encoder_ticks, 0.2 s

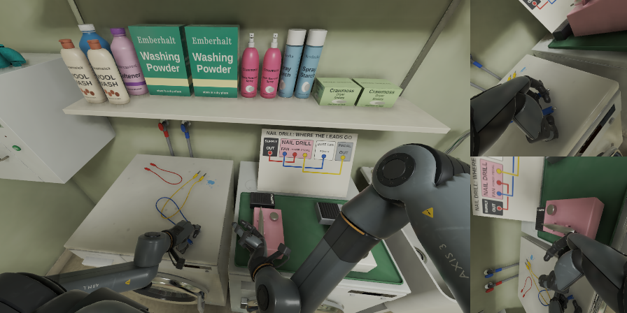R joints 97 14 -142 119 -15 -77 -73, 400 100 157, 49 87 2, 55 -29 -78, 17, tips 17 23 123, 26 69 125, 6 44 75, -13 40 67. L joints -23 68 -39 119 -18 -33 79, 358 286 0, 4 -1 -100, -100 8 -4, 15, tips 18 -25 107, 26 -68 109, 6 -44 74, -13 -40 67. Torso joints 791. Base. Camera 129 26 704, 71 23 -66, 31 -95 0
3147,2205,429,3401,1882,1169,1216,17,17,23,123,26,69,125,6,44,75,-13,40,67,1782,2827,1600,3406,1846,1677,2948,15,18,-25,107,26,-68,109,6,-44,74,-13,-40,67,791,0,0,2048

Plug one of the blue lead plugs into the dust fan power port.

3147,2205,429,3401,1883,1170,1216,17,17,23,123,25,69,125,6,44,74,-13,40,66,1781,2825,1601,3403,1843,1680,2948,9,18,-30,107,26,-63,108,6,-44,75,-13,-40,67,791,0,0,2048
